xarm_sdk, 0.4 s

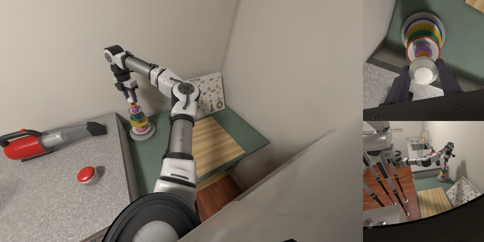R 851 -40 285, 0 0 -100, -81 -59 0, 42. Base. Head -27 46. Camera 241 -37 684, 61 -31 -72, -46 -89 0
arm.set_servo_cartesian([851.0, -40.5, 284.8, 179.8, 0.1, -53.8])
arm.set_gripper_position(324)
base.move(0.0, 0.0, 0.0)
head.move(-27.1, 46.4)

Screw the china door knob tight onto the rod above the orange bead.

arm.set_servo_cartesian([851.3, -40.8, 285.2, 179.8, 0.1, -106.2])
arm.set_gripper_position(248)
base.move(-0.1, 0.2, 0.0)
head.move(-27.0, 46.4)
